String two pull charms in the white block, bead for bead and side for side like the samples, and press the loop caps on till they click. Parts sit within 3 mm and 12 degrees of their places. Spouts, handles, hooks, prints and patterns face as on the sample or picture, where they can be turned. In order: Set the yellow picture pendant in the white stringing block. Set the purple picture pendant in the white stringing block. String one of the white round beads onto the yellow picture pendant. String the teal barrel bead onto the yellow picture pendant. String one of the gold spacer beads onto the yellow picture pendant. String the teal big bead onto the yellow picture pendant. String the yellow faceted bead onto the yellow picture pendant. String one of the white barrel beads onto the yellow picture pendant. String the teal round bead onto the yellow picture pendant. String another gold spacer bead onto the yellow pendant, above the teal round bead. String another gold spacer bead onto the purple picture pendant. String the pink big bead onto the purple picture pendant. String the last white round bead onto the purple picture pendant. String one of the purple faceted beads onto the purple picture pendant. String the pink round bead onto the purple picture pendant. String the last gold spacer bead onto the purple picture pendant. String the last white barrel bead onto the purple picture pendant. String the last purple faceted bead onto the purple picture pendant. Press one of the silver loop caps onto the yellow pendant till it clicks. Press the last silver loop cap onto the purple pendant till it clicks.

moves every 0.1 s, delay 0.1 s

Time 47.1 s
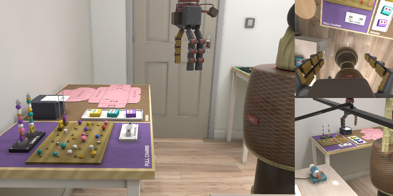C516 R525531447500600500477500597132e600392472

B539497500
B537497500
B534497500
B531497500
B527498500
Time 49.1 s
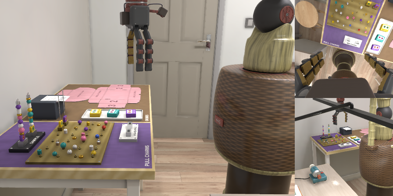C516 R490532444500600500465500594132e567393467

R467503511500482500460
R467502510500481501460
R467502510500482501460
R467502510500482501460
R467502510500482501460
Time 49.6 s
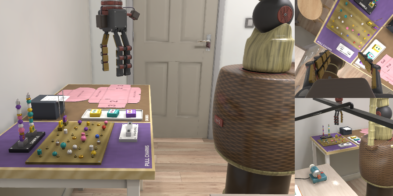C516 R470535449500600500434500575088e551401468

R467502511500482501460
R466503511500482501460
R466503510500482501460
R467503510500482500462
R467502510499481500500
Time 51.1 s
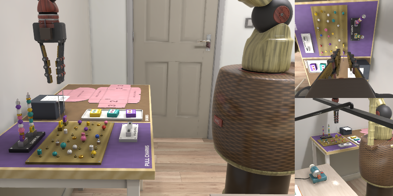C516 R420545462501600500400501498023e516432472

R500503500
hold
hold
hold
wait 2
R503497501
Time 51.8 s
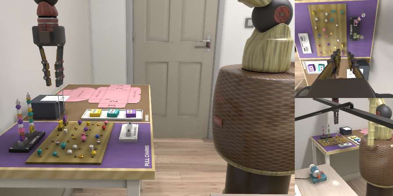C516 R420547462500600500400500498023e516432472

hold
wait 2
R501498500
R502499500
R504503500500501501500
R506511500
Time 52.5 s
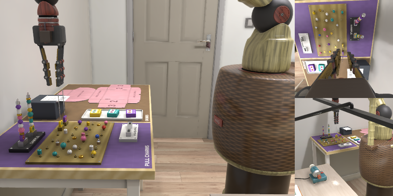C516 R421547462500600500400500498023e517432472

R507523500500501500500
R505535500500501500500
R503546500
R501550500
R502548501
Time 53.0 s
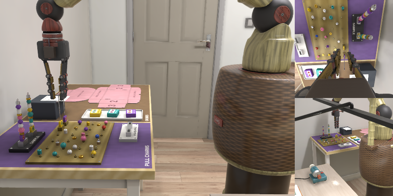C516 R422561462500600500400500500023e513438471

R502539501
R502528500
R502518500500500501484
R501510500
R501505500
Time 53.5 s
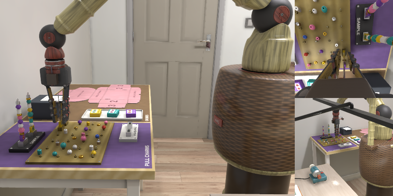C516 R423581462500600500400500500023e509449471

hold
hold
hold
hold
hold
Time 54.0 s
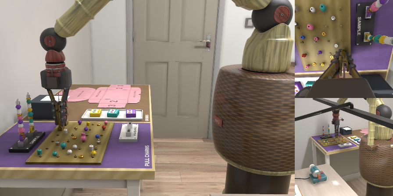C516 R423583462499600500400499500008e508450471

R501498501500500500497
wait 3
R501492500
R502484500
R504474500
R510470501
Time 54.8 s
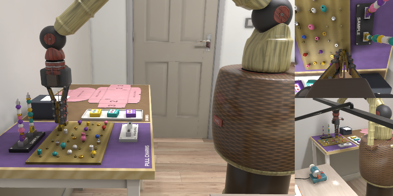C516 R423579462499600500400499500007e510446471

R525475502
R540485503
R551493504
R555496504
R558499505
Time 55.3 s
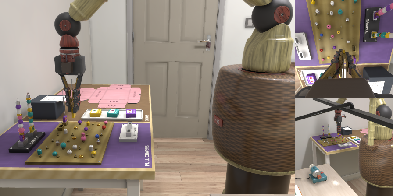C516 R440570464499600500400499500007e522429472

R558499505
R558499505
R557498504
R554499504
R549501504
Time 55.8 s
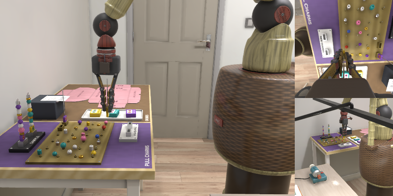C516 R468571466498600500400498500007e533418473

R538506503
R526509502
R513510502
R504508501
R501506501
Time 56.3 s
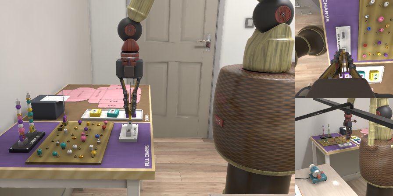C516 R485574468499600500400499500007e539415473

R501503500
hold
hold
hold
R500500501
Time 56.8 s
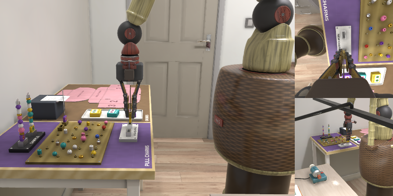C516 R485576468499600500400499500007e538416473

R499501501500499499500
R500502501
R500502501
R501503501
R501503501
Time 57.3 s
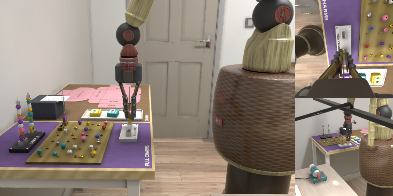C516 R484578468500600500400500499007e536417473

R501504501
R501505501
R501505501
R501504501
R501503501
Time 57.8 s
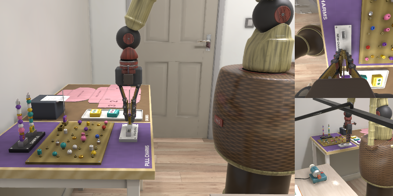C516 R484581468500600500400500499007e535420473

hold
hold
hold
R501498501501500500516
hold
hold
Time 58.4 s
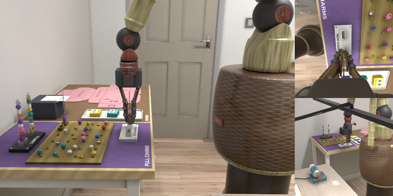C516 R484582468500600501400500499008e534420473

hold
R500499500
hold
R501496500
R501489500
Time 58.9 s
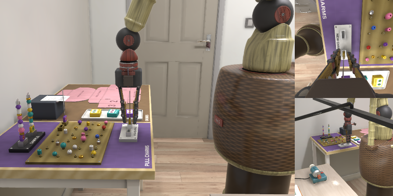C516 R484581468500600501400500499023e534420473

R501478501
R501466501
R501456500
R501449500
R500448500
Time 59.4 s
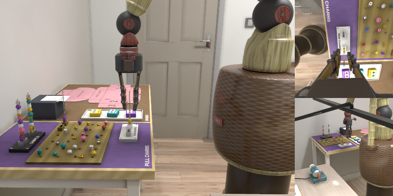C516 R484563468500600501400500499023e545408474

R500452501
R495461501
R487472502
R474484504
R460494506
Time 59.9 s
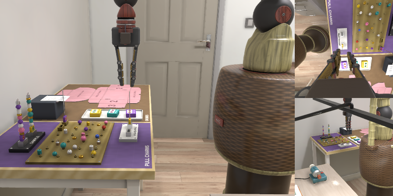C516 R479546468500600501400500499023e552402475

R451501507
R448503508500500501500
R448503508
R449503508
R448503508
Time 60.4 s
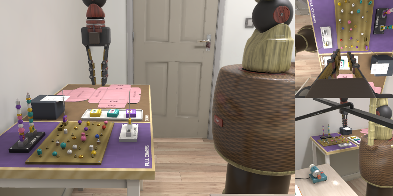C516 R451548472501600501400501499023e534413476

R447503507
R451503507
R458503506
R467501505
R477500503
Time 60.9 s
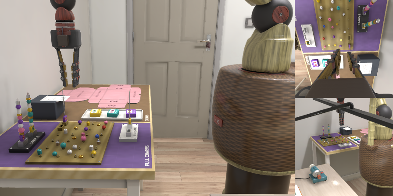C516 R427550475501600501400501499023e519429478

R486499502
R493499501
R497498500
R500498500499500501500
hold
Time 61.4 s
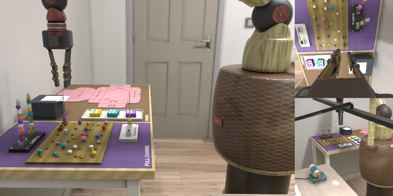C516 R422550475500600500400500499023e517432478

hold
hold
R501504499
R501511499
R502524500
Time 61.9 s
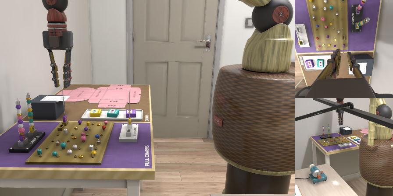C516 R422552475499600500400499499023e517432478

R501534500
R502543500
R501545499
R502541499
R502533500
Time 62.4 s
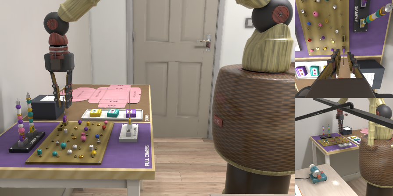C516 R422572475500600500400500499023e511442478

R501522500
R501515500500500501484
R502508500
R502504500
hold
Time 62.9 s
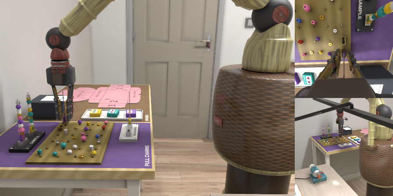C516 R422583475499600500400499499023e508450478

hold
hold
hold
hold
R501498500500500500497
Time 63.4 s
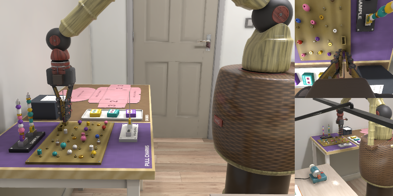C516 R422583475499600500400499499007e508450478

hold
hold
R501493500
R502486499
R503476499
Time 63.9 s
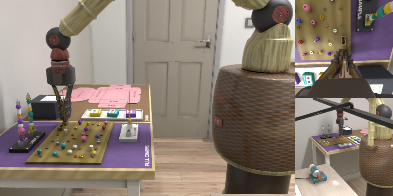C516 R422582475499600500400499499007e508450478

R508471497
R519474493
R531483488
R542492483
R548496480
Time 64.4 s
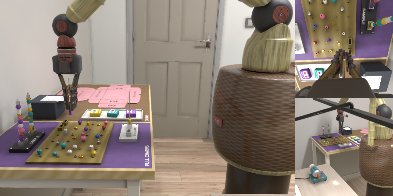C516 R434571471499600500400499499007e517435475

R551498480
R550498481
R550499481
R551499481
R551498480
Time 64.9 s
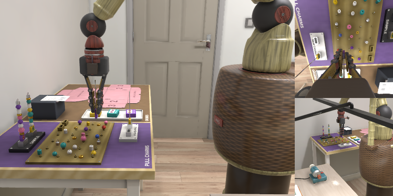C516 R461571460498600500400498499007e530422470

R550498481
R546500483
R540503485
R529506489
R518510494
